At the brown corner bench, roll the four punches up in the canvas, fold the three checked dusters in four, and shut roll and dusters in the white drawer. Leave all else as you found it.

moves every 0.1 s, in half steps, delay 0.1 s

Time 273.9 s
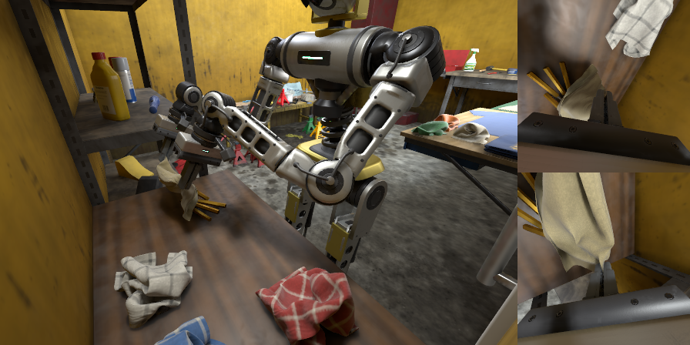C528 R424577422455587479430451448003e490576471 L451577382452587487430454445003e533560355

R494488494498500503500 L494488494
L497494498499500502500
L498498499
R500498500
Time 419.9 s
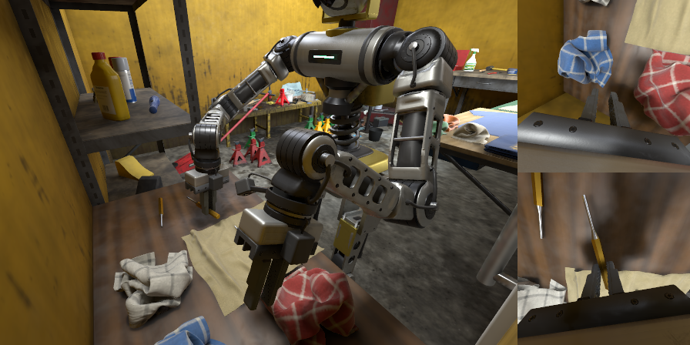C528 R464604390492599492568511573013e469551466 L499580306470590469577542547020e571569349

R555496430492514502500
R555500430496514500500
R553502432501514498500
R552504434505514496500
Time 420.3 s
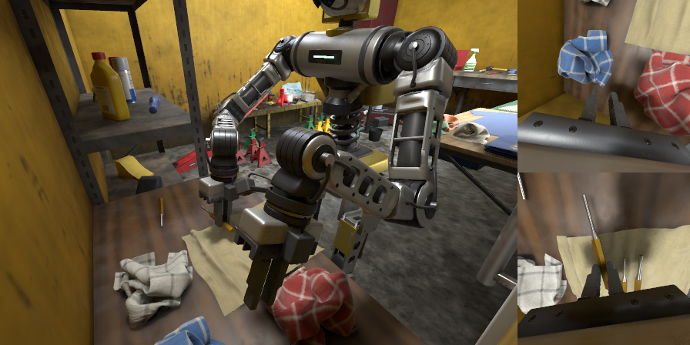C528 R478603373490599489576515564013e478552448 L499580306470590468577542547020e571569349

R553508436507514497500e545476422
R546512444507512497500
R536516452505512496500
R525524466504508493500
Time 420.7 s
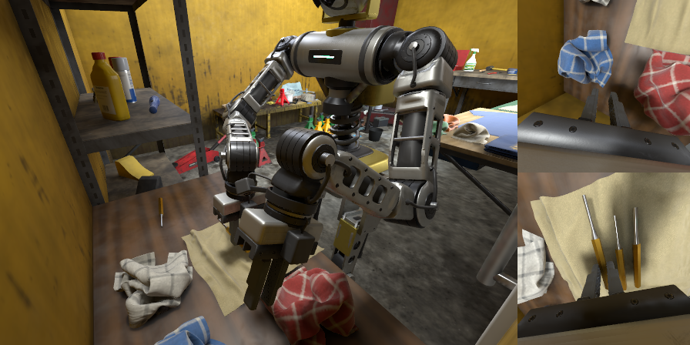C528 R487605361492600495581510557013e486548436 L499580305470590468577542547020e571569349

R513530480505502491500
R504522490
R501506498501500498500
hold
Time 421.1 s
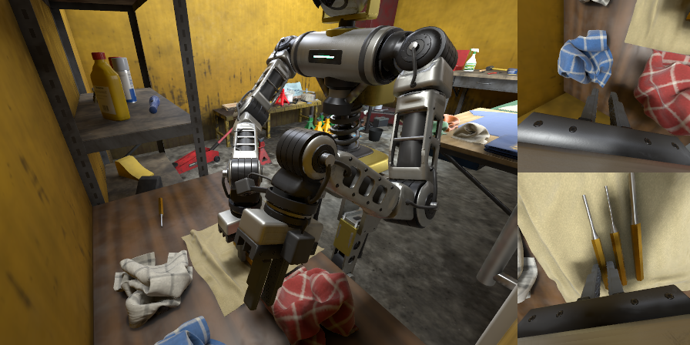C528 R491611356497600498584504554013e494545428 L499580305470590468577542547020e571569349

R500500500
hold
hold
R500498500500500500510
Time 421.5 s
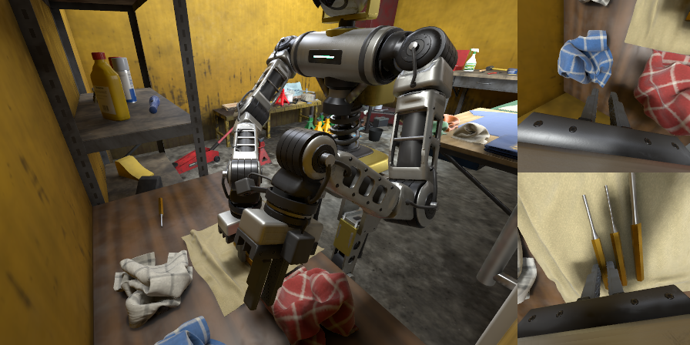C528 R491611356497600499584503554013e494545428 L499580305470590469577542547020e571569349

R502496501498500499508
R501484503496500502500
R499472506496500507500
R494468510495500509500
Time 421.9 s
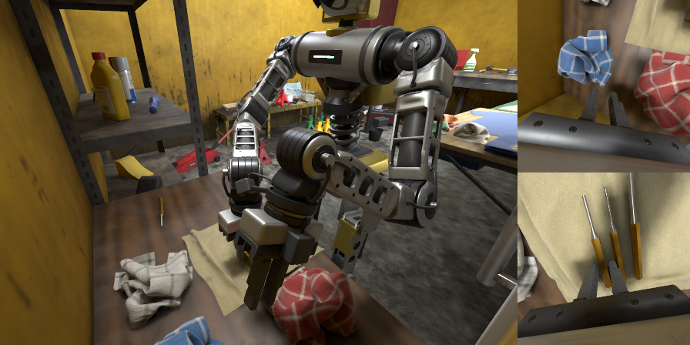C528 R491609356496600497584505554021e493546429 L499580305470590469577542547020e571569349

R490470513496502507500
R484480518495504504500
R476488523496506502503
R467494531497506501500
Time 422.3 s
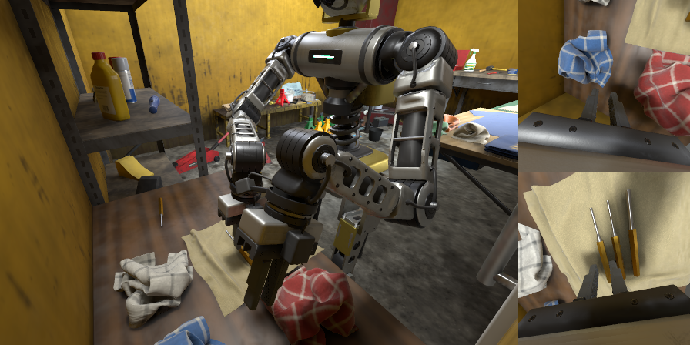C528 R488603359491599493584512552021e486548436 L499580305470590469577542547020e571569349

R460496539497504501500
R452498548497504501500
R444498553496506500503
R434498558496506500500
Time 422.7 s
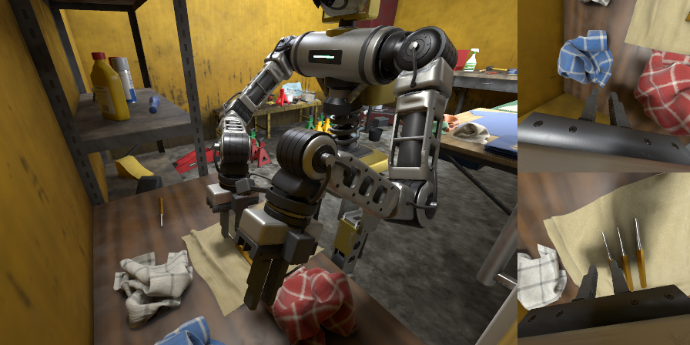C528 R479602369490599491586513549027e478551447 L499580305470590469577542547020e571569349

R430498560497506501500e459498566
R442498553
R455500538499502502500
R476500520
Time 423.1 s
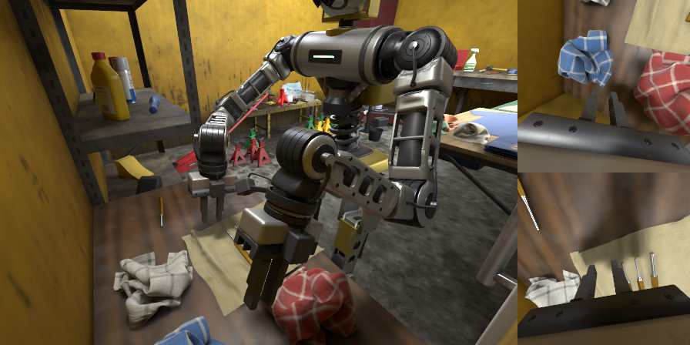C528 R466601380489599489588515545027e472550458 L499580306470590469577542547020e571569349

hold
hold
hold
Re507510500
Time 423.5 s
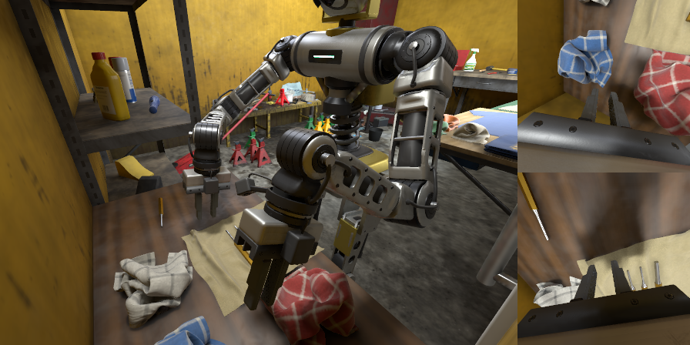C528 R463601382489599488588515545027e471550461 L499580305470590469577542547020e571569349

Re523528497
Re536540494
Re540540492
R500502500e544536489
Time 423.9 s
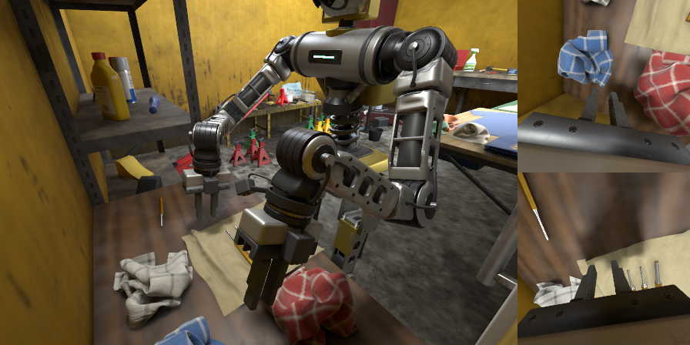C528 R463601382489599488588515545027e477557459 L499580306470590469577542547020e571569349

Re545534488
Re544530485
Re532520489
hold
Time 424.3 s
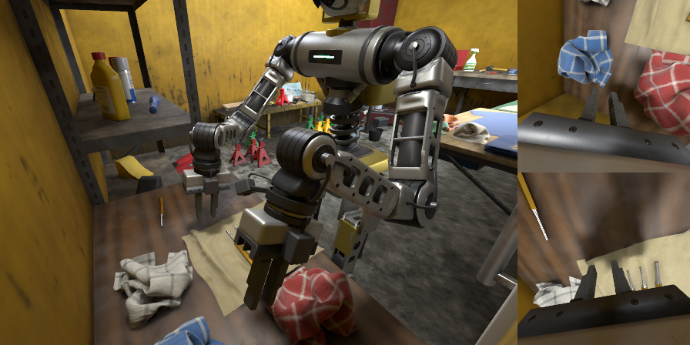C528 R463601382489599488588515545027e486564457 L499580305470590469577542547020e571569349

hold
hold
R487500511500502500500
R468500522500504500503
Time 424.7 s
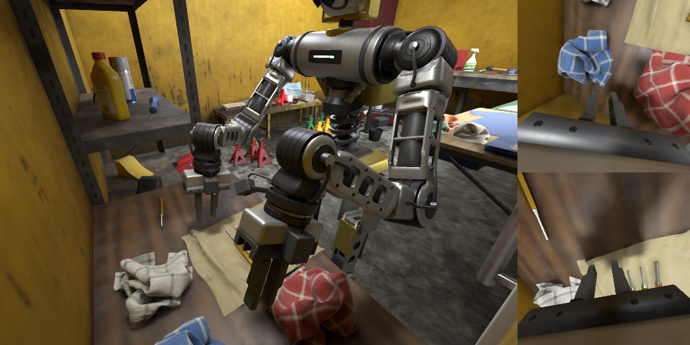C528 R463601382489599489588515545027e486564457 L499580305470590469577542547020e571569349

R448500536500506500500
R433502544500508500500
R430502546502510501500
R430502546502508501500
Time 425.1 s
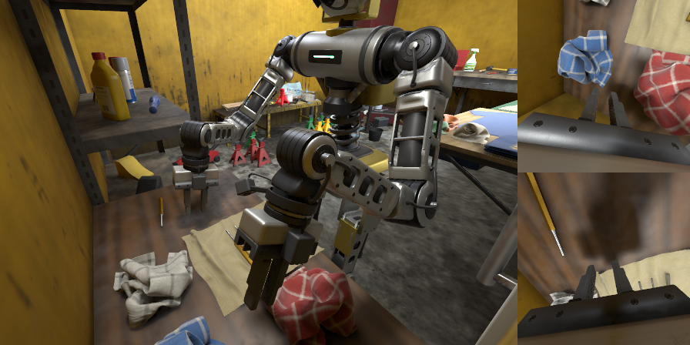C528 R453601389488599489590515541030e482563462 L499580305470590469577542547020e571569349

R429502543500508500500
R430504542501508498500
R430510542504506498500
R434514539505504496500
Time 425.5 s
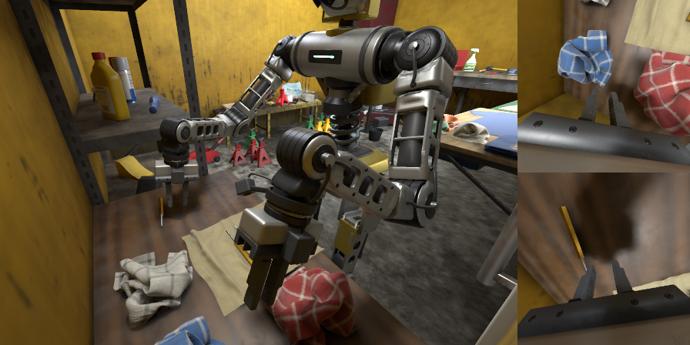C528 R437602399488599491592514535030e477560467 L499580306470590469577542547020e571569349

R448516531504502493500
R463514522504502493500
R481508512
hold
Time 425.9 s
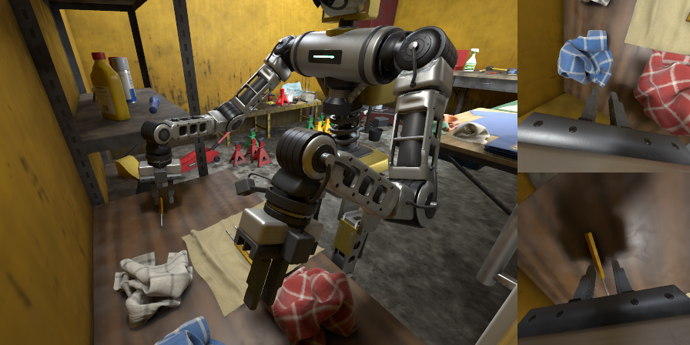C528 R426605406493600495594509534030e473556467 L499580306470590468577542547020e571569349

hold
hold
hold
R496512500502498497500
R491522499505498496500
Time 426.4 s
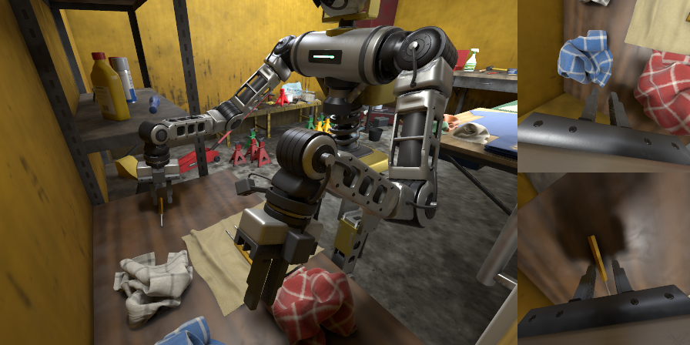C528 R425607406494600495594507534030e472555466 L499580306470590468577542547020e571569349

R490524496505498496500
R492522498503498495500
R494512499502500497500
R498504499
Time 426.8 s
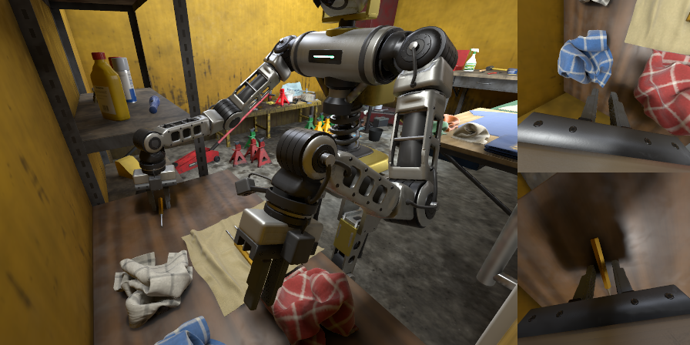C528 R423611406497600498594503535030e472552461 L499580305470590468577542547020e571569349

hold
hold
R499500502500500500470
hold
R500500500
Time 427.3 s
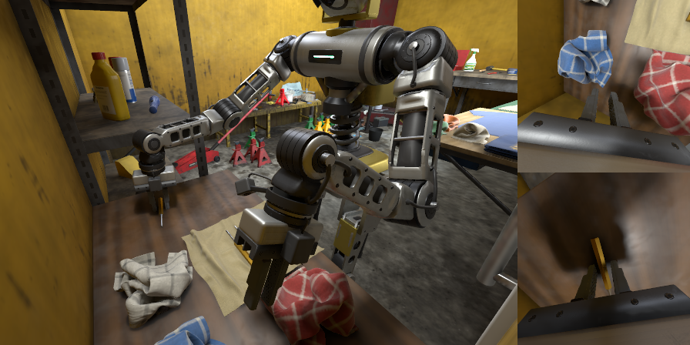C528 R423611406497600498594503535013e472552461 L499580305470590469577542547020e571569349

hold
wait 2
R502480497498500503500
R508462491495500509500
R521464480493496507500
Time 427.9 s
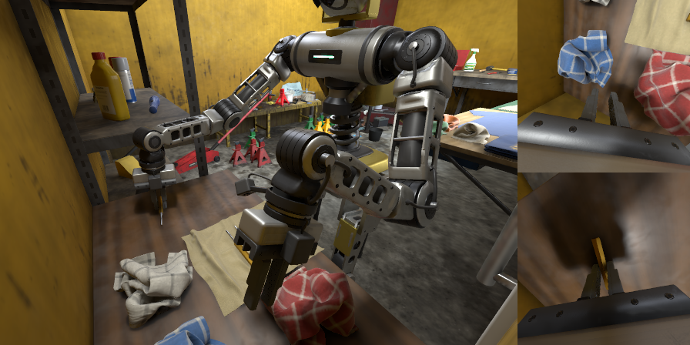C528 R423608405495600497594506535013e472553462 L499580305470590469577542547020e571569349

R538476469492494505500
R555486456493492503500
R569492449496492502500
R580494441496492502500
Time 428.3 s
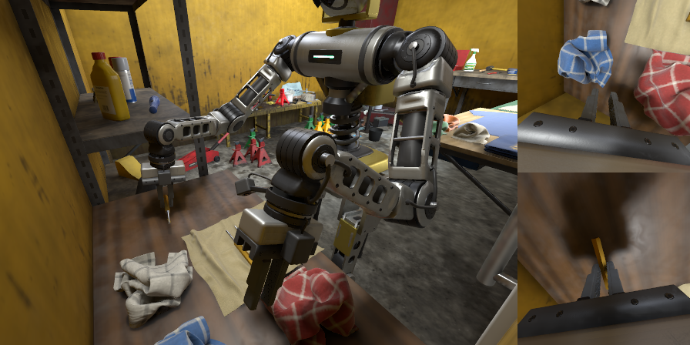C528 R435603396491599491591512539013e476557463 L499580306470590469577542547020e571569349

R584494439493492503500
R582498440496490502500
R578500442500490500500
R579502443503492499500
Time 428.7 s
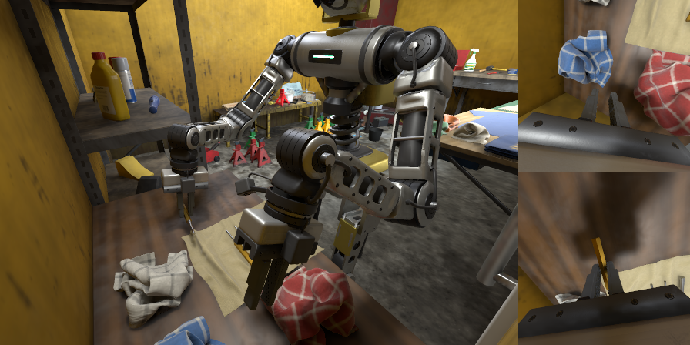C528 R453603383490599488588514545013e482560456 L499580306470590468577542547020e571569349

R583504445506492499500
R582506447507492497500
R575506447507492497500
R564510450506492499500
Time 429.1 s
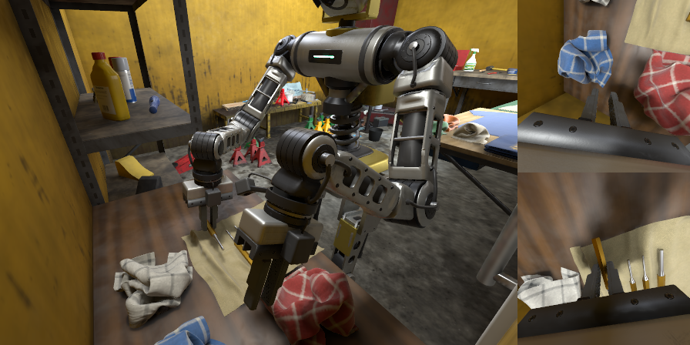C528 R470604371492599493585510551013e489559445 L499580305470590468577542547020e571569349

R549514455506492499500
R530526469506494494500
R516532482506498490500
R505522491
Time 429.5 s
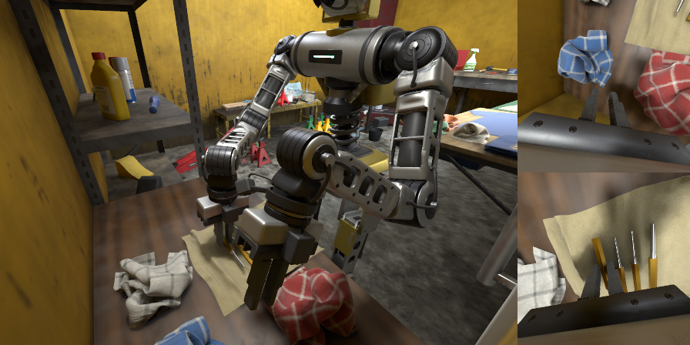C528 R478609364495600497583505555013e494556438 L499580305470590468577542547020e571569349

R502506497501500498500
hold
hold
R498498499500500500510
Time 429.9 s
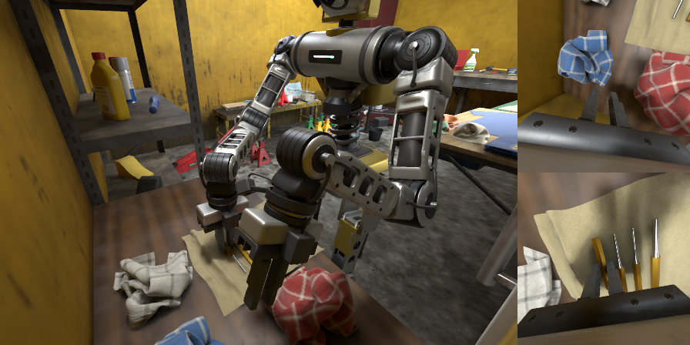C528 R478611364497600498584503555013e495554435 L499580305470590468577542547020e571569349

R497494501499502502508
R495474504496502507500
R496456510494500510533
R505462510493500507500
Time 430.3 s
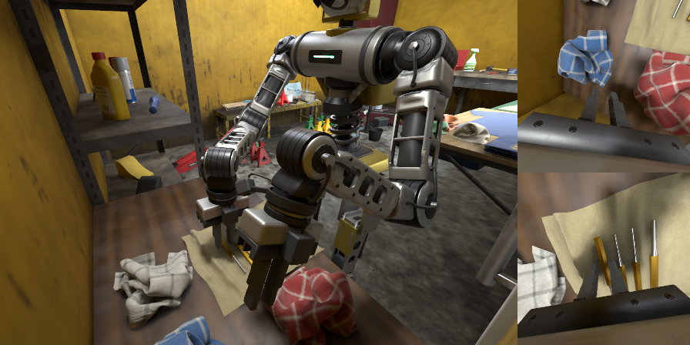C528 R477607364494600496584507554021e494555436 L499580305470590469577542547020e571569349

R516480508494500501540
R531490503495500497535
R543494503495500497540
R543498503497498498518
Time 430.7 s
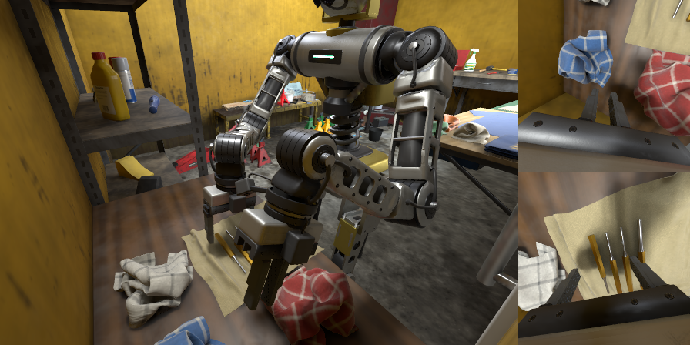C528 R484602365493599491584511553105e495560441 L499580305470590469577542547020e571569349

R535500500
R520500498
hold
hold
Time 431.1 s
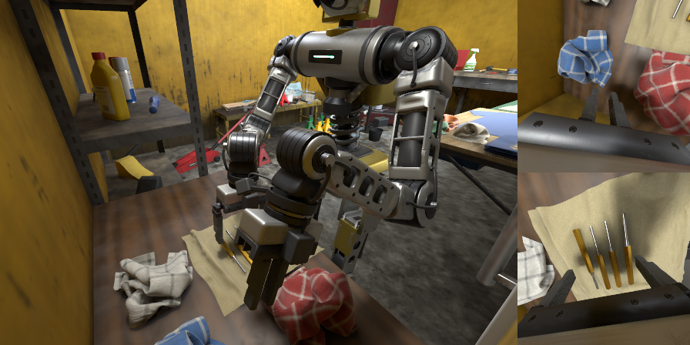C528 R488602366494599490583511554108e497561442 L499580306470590469577542547020e571569349

hold
R503502499499500497500
R506506499500500496500
R506508499501500494500
R506510499501500494500
R506510499501500494500
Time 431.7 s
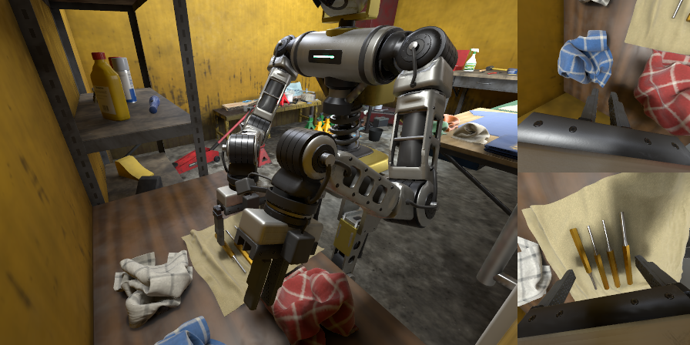C528 R489603365497600491584507554108e497561441 L499580305470590469577542547020e571569349

R506510499503500495500
R504510498503500495500
R504510498501500494500
R503512499
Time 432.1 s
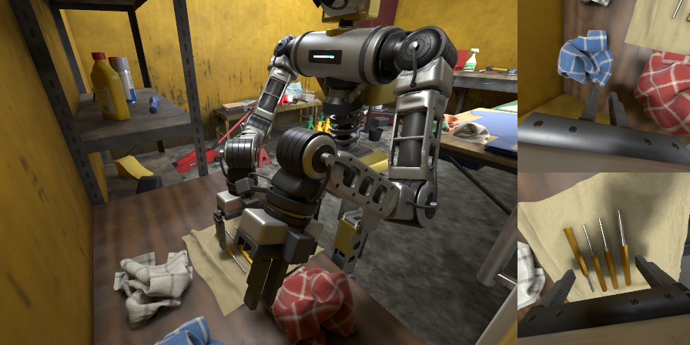C528 R490605365501600493584503554108e498561440 L499580305470590469577542547020e571569349

R502512501501500498500
R500512500
R501510498501500498500
R501510498
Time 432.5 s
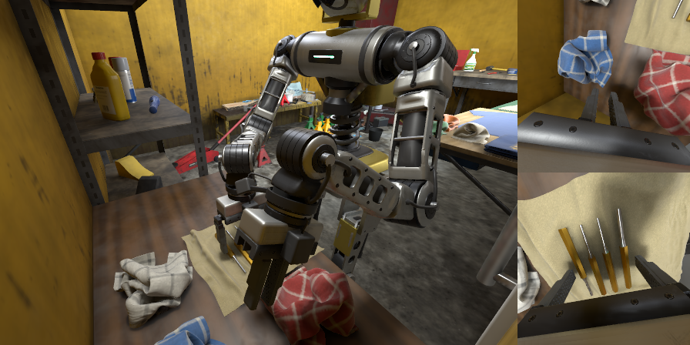C528 R491608365503600493584501554108e498561440 L499580306470590469577542547020e571569349

R498512499
R498510499
R500506500
hold
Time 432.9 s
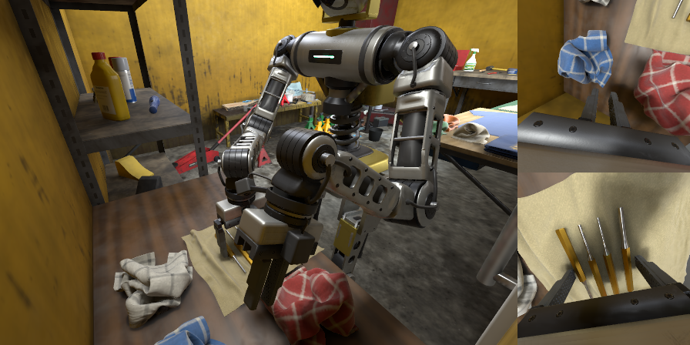C528 R491610365504600494584500554108e499560439 L499580305470590469577542547020e571569349

R500500500501500498500
hold
hold
R500500500500500500495
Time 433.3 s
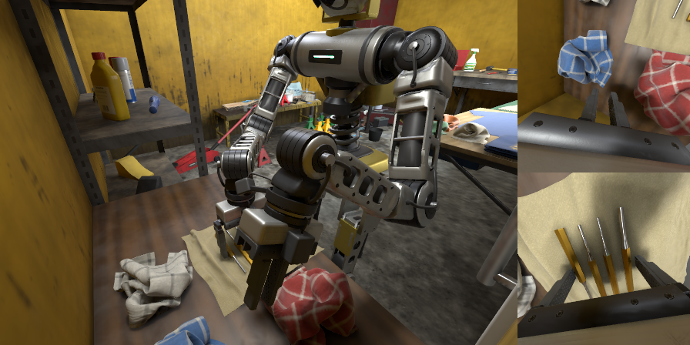C528 R491610365504600494584500554108e499560439 L499580305470590469577542547020e571569349

hold
hold
hold
R500500500499500502492
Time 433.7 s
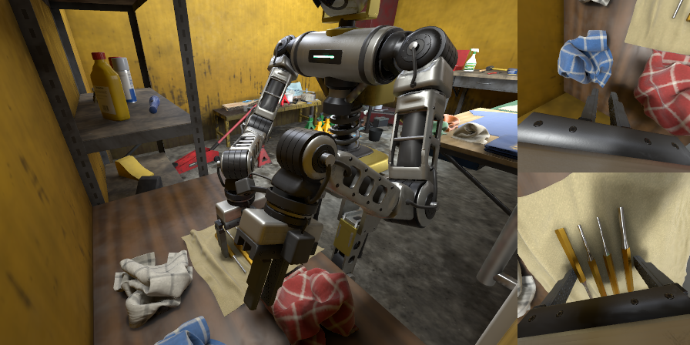C528 R491610365504600494584500554103e498560439 L499580305470590469577542547020e571569349

hold
R500500500500500500500
R500500500500500500493
hold
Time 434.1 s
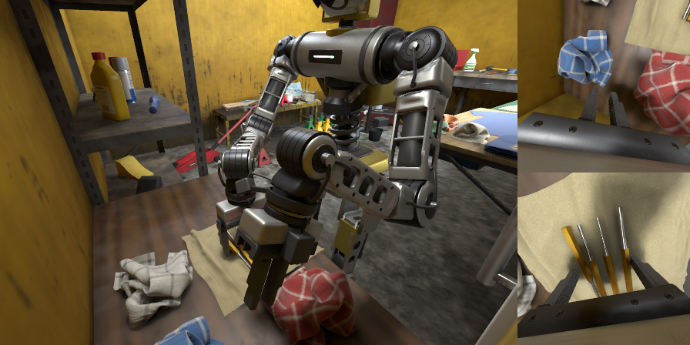C528 R491610365504600494584500554095e499560439 L499580306470590469577542547020e571569349

hold
R500500500500500500493
hold
R500500500500500500492
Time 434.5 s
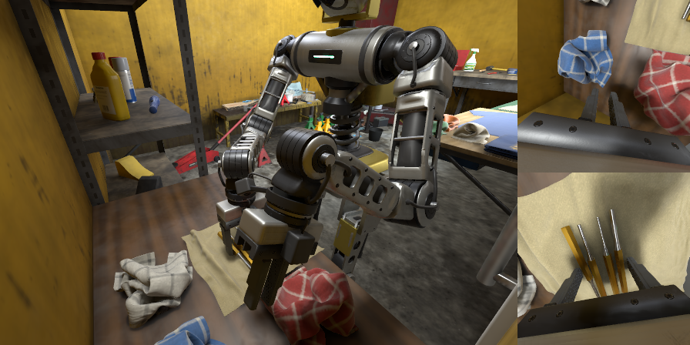C528 R491610365504600494584500554081e499560439 L499580305470590469577542547020e571569349

hold
R500500500500500500493
hold
R500500500500500500493
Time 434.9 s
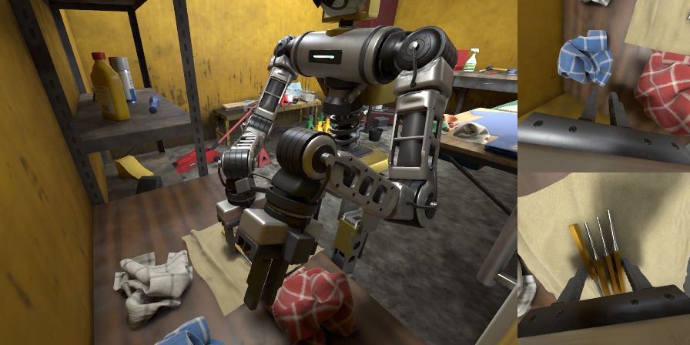C528 R491610365504600494584500554066e499560439 L499580305470590469577542547020e571569349

hold
hold
hold
hold
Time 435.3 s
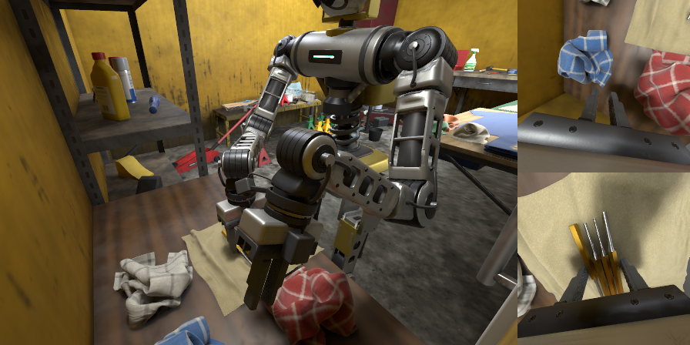C528 R491610365504600494584500554059e499560439 L499580305470590469577542547020e571569349

hold
hold
hold
R500496500500498500508 L498502503
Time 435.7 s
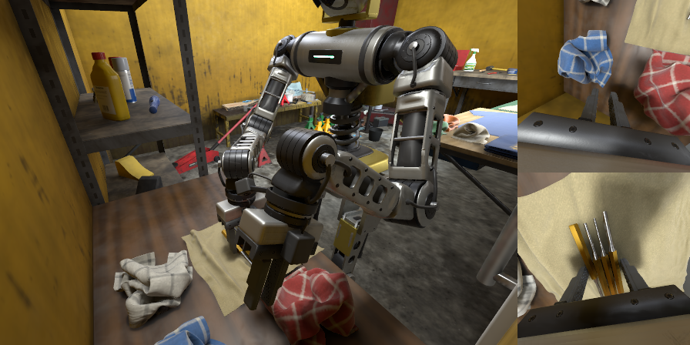C528 R491610365504600494584500554059e499560439 L499580305470590469577542547020e571569349

R499490502499498502500 L493504512503500499500
R490464505495500509500 L479516530510500495500
R480444509488502512485 L466528545518500490500
R465456511489502507500 L465532546518500490500
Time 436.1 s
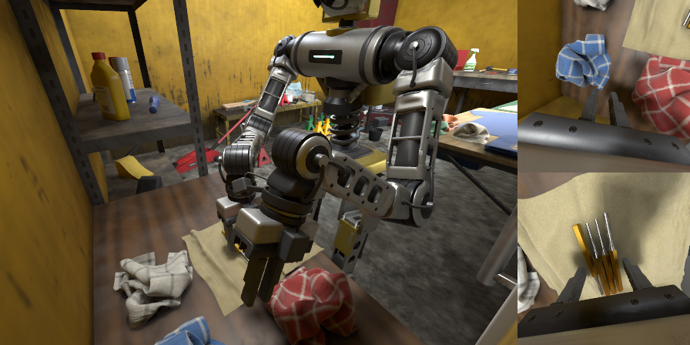C528 R489605365500600490584506555067e497562442 L496583310473592474578537549020e566569351

R449480514493500500479 L470532541515502491500e470496507
R432492515493498496500 L475534534513502489500
R419496514493500496491 L475536529513500489500
R414498513493500496500 L477538530512500488500
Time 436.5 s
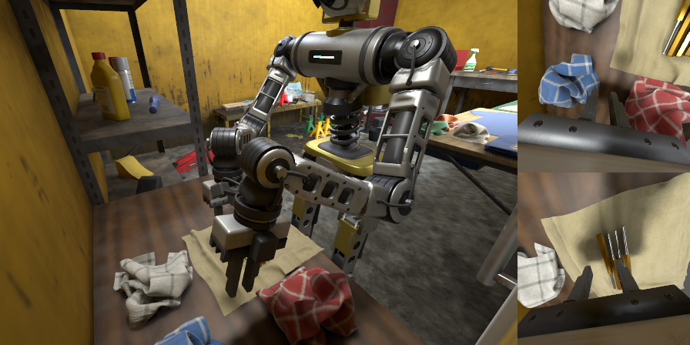C528 R477600368500599484584509554033e490561447 L489590318480597485581525553020e559568353

R418500511493500496491 L479538527512500488500
R425510511496500495500 L481542523513500487500
R431520509498500492496 L483546520511500486500
R446522507500500493500 L488540516507500488500
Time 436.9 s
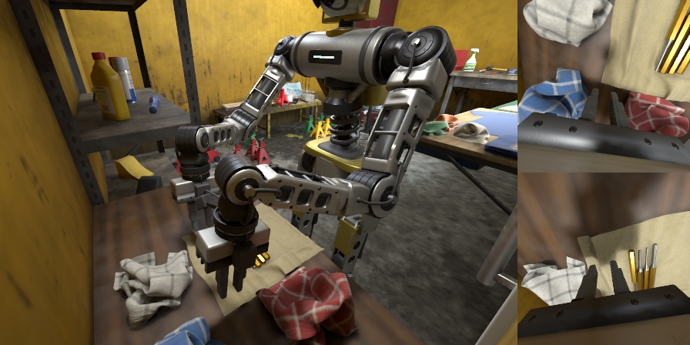C528 R460601371504598480584508554020e483556448 L485599324490599494583511554020e552566355

R462518505500500496500 L491528511504500493500
R483510501 L496514507502500497500
R496504500 L499504502
R500500500
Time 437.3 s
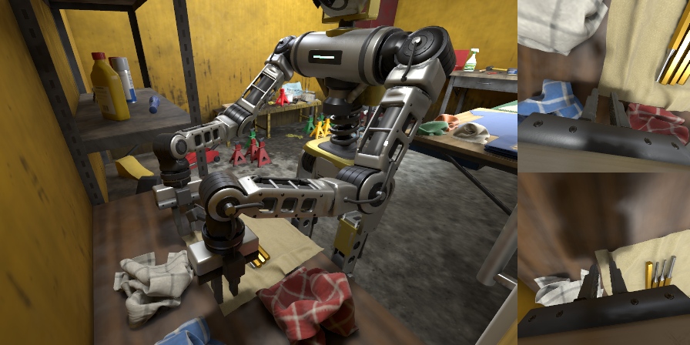C528 R453605371507598480584505554020e482554446 L483605326495600497584505555020e550565356

hold
hold
hold
R503512502501498498503 L502512501502500497500
R507522504503498495506 L501522503503500495500
